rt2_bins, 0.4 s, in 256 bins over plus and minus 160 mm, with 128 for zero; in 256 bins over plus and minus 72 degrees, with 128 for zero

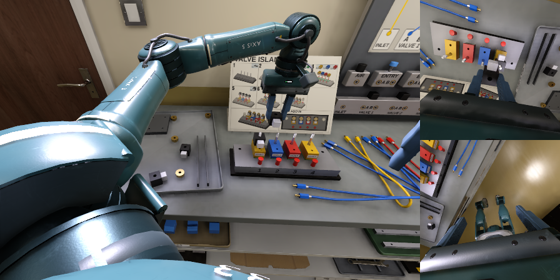R 349 -51 1206, 0 0 -100, 0 -100 0, 110. L 533 243 1082, 0 0 -100, -66 75 0, 31. Base. Head 46 40. Camera 89 61 1354, 54 55 -64, 72 -70 0

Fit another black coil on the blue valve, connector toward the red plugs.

0 128 128 128 128 128 128 0 136 114 112 128 128 129 255 128 128 128 128 128
